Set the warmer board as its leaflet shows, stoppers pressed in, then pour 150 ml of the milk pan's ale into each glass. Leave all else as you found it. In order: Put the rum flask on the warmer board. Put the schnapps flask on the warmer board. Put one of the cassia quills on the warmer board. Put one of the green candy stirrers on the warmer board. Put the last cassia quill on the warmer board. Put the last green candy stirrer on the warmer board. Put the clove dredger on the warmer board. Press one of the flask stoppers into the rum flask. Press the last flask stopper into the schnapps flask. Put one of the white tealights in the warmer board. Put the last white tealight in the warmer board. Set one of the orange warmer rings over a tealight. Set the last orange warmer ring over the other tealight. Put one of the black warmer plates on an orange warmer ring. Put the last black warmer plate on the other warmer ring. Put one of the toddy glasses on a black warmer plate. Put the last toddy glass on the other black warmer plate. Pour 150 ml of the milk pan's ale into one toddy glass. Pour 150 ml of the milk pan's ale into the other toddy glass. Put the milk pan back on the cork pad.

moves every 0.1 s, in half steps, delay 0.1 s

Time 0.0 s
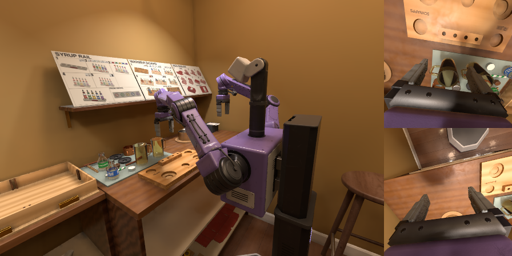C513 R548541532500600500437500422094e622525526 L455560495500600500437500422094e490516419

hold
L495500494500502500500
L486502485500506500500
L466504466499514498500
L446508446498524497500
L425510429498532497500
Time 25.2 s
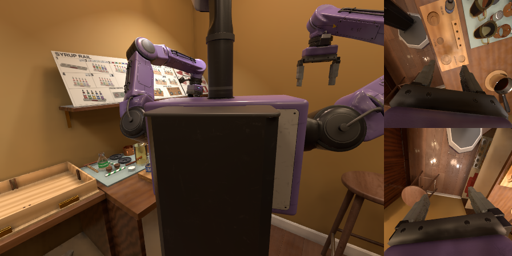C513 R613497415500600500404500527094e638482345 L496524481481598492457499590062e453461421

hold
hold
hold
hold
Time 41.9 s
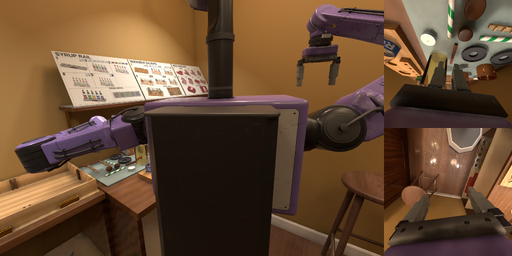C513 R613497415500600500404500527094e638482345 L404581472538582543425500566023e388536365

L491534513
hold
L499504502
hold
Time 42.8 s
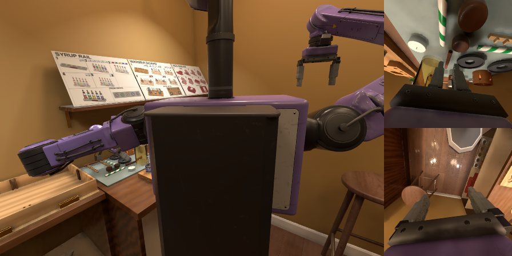C513 R613497415500600500404500527094e638482345 L402588475539579547423500564023e389539366

L511540514
L508532511
L504520506
hold
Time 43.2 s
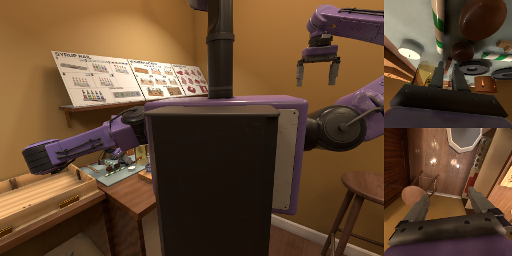C513 R613497415500600500404500527094e638482345 L404595477539579547423500564023e388539368

hold
L500500500500498500477
hold
hold
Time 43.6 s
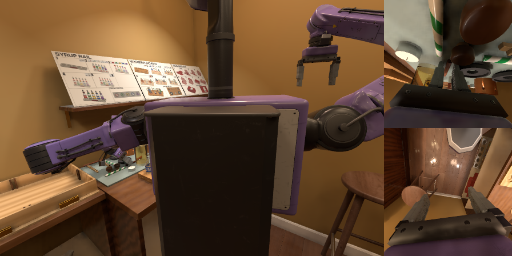C513 R613497415500600500404500527094e638482345 L404596478539579547423500563011e388539369

hold
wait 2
L497492496496500503500
L493484492492500507500
L480470477484502514500
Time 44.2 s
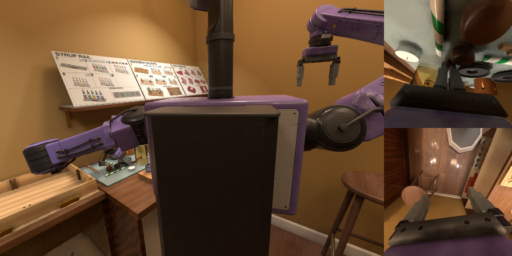C513 R613498415500600500404500527094e638482345 L404596478538579547422500563010e388539369

L468458462477502520500
L462446446470504525500e494464495
L466438434466508528500e495464493
L478436427465512530500e495462491
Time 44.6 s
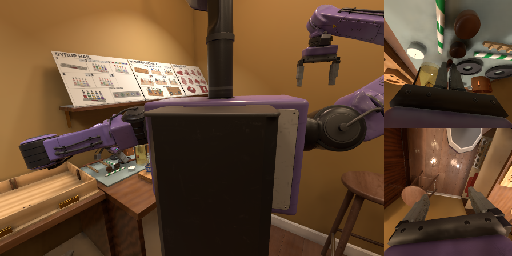C513 R613498415500600500404500527094e638482345 L400590472530588538423499564010e387534368

L496436427465516530500e496462496
L523440431468520529500
L548442439471524528500
L575446452473526527500
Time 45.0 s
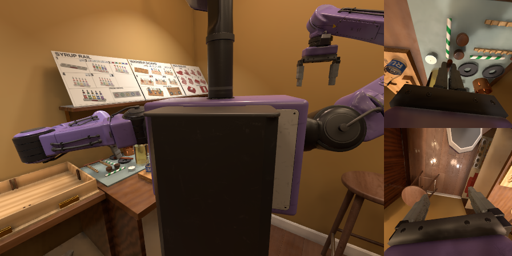C513 R613497415500600500404500527094e638482345 L398579460517597519428499570010e387528366

L596448467476528526500
L613456484480530523500
L621462500480530522500
L623472512482528522500
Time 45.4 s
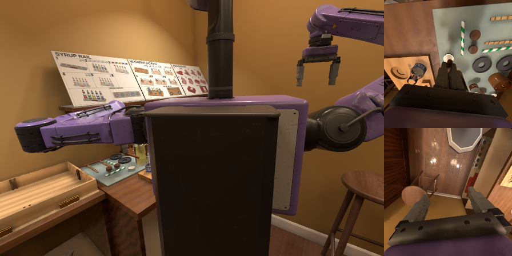C513 R613497415500600500404500527094e638482345 L412570454503600504440499580010e385522372

L623478523484526523500
L621486531485524526500
L617492538485522526500
L610500543485520530500
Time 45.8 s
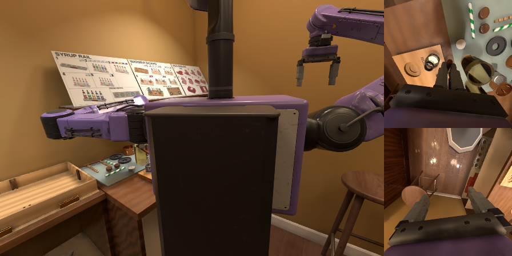C513 R613497415500600500404500527094e638482345 L433566457489599494453500588010e387519394

L600506545485518535500
L583510539485514539500
Re500500500 L566510533485510539500e591474619
L544506524486508542500e583450590
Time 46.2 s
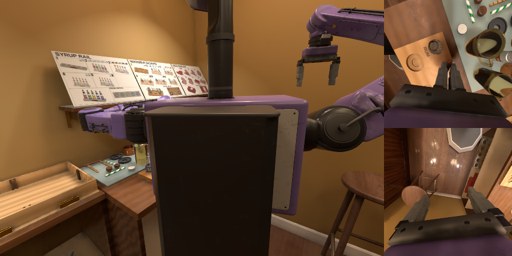C513 R613498415500600500404500527094e638482345 L450567464469594487463501593010e399521422

L523502516486504542500e579434570
L508500506485502544500
L499498502485500544500
L494498499486498542500e577432538
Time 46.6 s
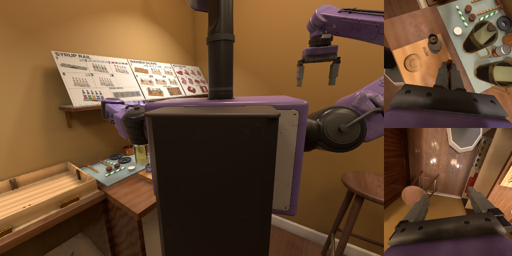C513 R614498415500600500404500527094e638482345 L456568467446582480466501594010e413512436

L494496499488498539500
L494496499489498530500
L496496498492498521500e549462513
hold
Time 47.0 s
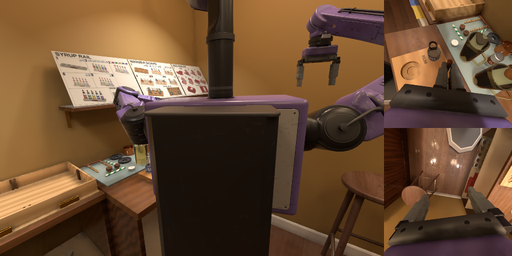C513 R614498415500600500404500527094e638482345 L455567467429566474465500594010e426502442

L498498499
L498498499499500502500
hold
L500500500
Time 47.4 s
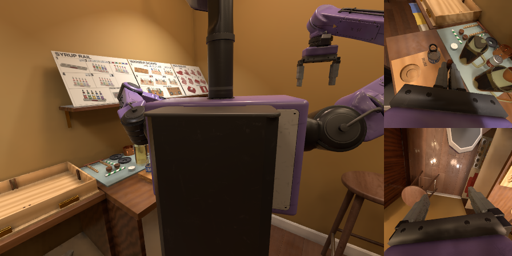C513 R613498415500600500404500527094e638482345 L455567467426562472465500594010e429498442

hold
L500502500
L500504500
L500506500499500502500
L500510500e509500504
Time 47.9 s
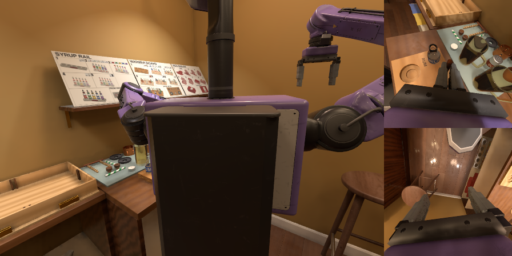C513 R614498415500600500404500527094e638482345 L455567467426561472465500594010e430499443

L500512500e509500504
L500514500e507500504
L500514500e505502503
L500514500e505502503
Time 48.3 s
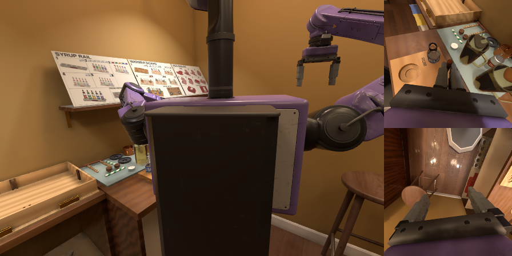C513 R614498415500600500404500527094e638482345 L455569467426560472465500594010e431499443

L500514500e505502503
L500514500e505502503
L500514500e505502503
L500514500e505500503
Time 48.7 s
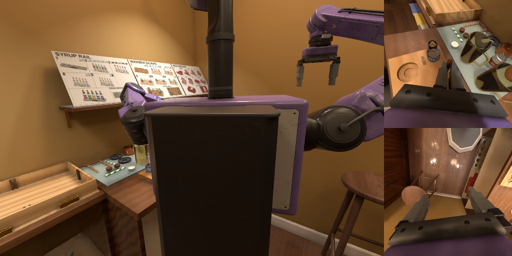C513 R613498415500600500404500527094e638482345 L455571467426561472465500594010e432499444

L500514500e507500504
L500514500e507500504
L500514500e505502503
L500514500e508498502
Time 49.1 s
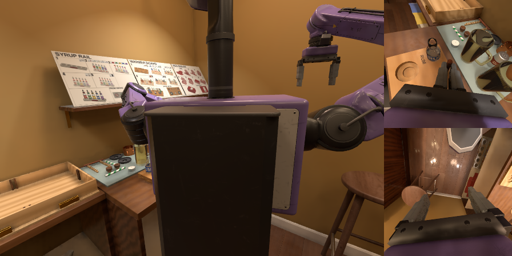C513 R613497415500600500404500527094e638482345 L455574467426561472465500594010e433499444

L500516500
L500514500
L500512500
hold
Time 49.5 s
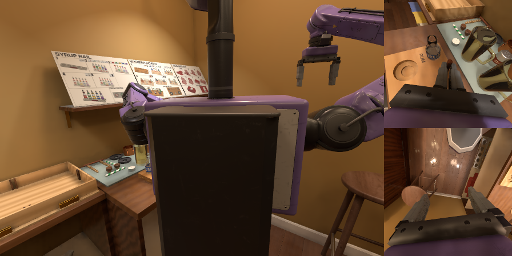C513 R614498415500600500404500527094e638482345 L455576467426561472465500594010e434499445

hold
hold
L500502500500500500511
hold
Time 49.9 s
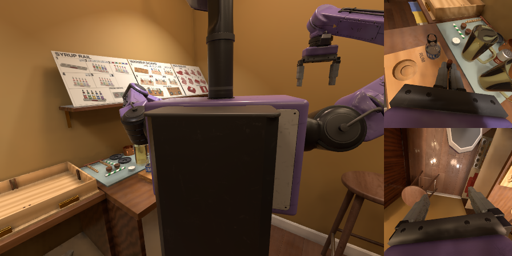C513 R614497415500600500404500527094e638482345 L455577467426561472465500594010e434500445

hold
hold
hold
L500498500502502496500
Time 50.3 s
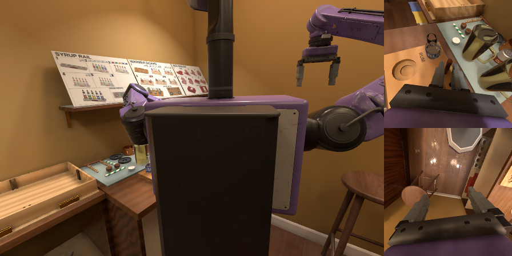C513 R613498415500600500404500527094e638482345 L455578467426561472465500594021e435500445

L502498501504504491500
L508490506506510483500
L515480510508518475500
L524468514509526473500
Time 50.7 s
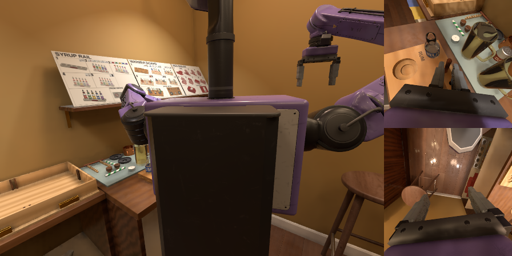C513 R614498415500600500404500527094e638482345 L455577467429566476468500595021e432500444

L526460515506534474500
L514458521505536480500
L495458524503538486500
L465460530502540487500e434518463
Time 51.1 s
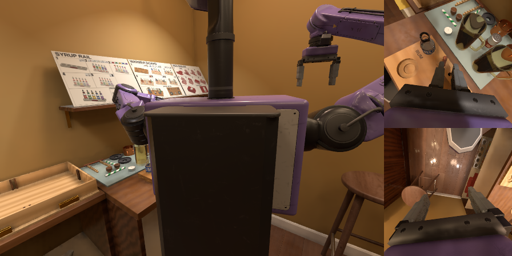C513 R614498415500600500404500527094e638482345 L459570470436576491487500599021e424500440

L434460534501542489500e417526448
L404466535499542493500
L386472533500542496500
L374482529499538497500
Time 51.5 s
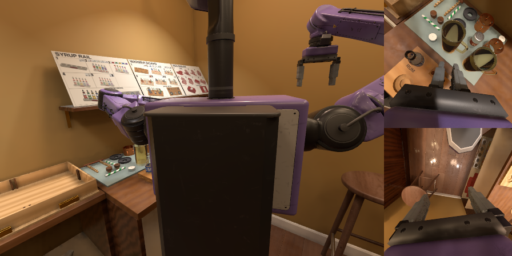C513 R614498415500600500404500527094e638482345 L448564476440580507511500599021e411503432

L371490526500536500500
L367498521501532503500
L366504518502530505500
L364512513503526508500
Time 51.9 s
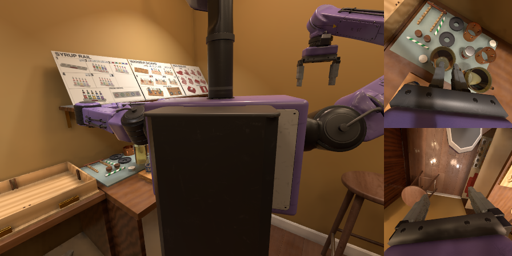C513 R613498415500600500404500527094e638482345 L426562481444581519531500595021e396514417

L366520510504524511500
L371534503504522511500
L375548501505520512500
L384562496506518510500
